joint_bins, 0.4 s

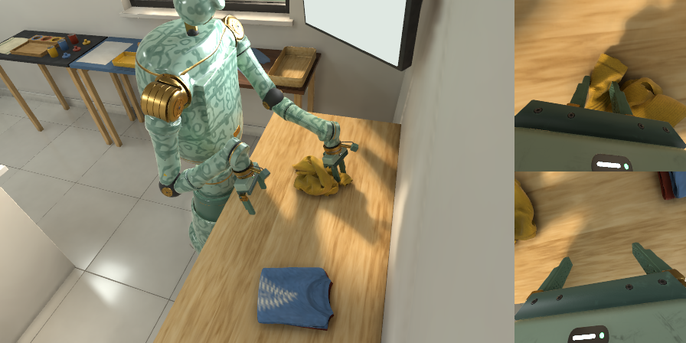R joints -6 11 -6 140 67 -148 72, 312 -238 134, 26 -1 -96, 1 -100 1, 110. L joints 35 -3 -29 63 34 -85 33, 555 57 17, 32 -12 -94, -33 -94 1, 36. Torso joints 389. Base. Camera 634 -914 1015, -30 64 -71, 94 34 -9

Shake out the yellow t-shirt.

128 128 128 128 128 128 128 255 128 128 128 127 129 128 127 62 128 128 128 128
